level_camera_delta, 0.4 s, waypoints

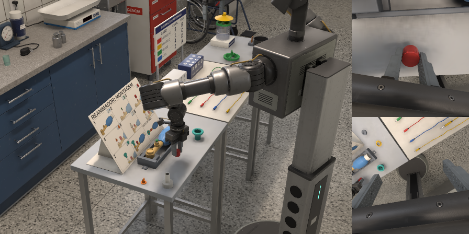R 185 735 2225, 0 100 0, 72 0 70, 110. L 4 1210 1720, 0 100 0, 67 0 74, 28. Camera 1265, 0 51 86, 100 0 0

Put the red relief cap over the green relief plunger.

R500500500500500500500 L435435535500478500495
